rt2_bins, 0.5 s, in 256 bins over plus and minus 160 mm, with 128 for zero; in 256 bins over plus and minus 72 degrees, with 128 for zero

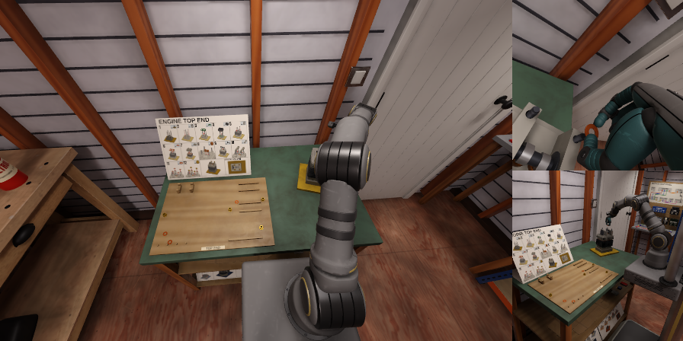R 587 -247 238, 0 0 -100, 85 -53 0, 6, tips 15 25 91, 15 50 92, 5 37 54. Base. Camera 17 153 746, 65 -4 -76, -6 -100 0

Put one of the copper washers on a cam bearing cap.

0 128 128 125 125 130 128 255 128 128 128 128 128 128 128 128 128 128 128 128
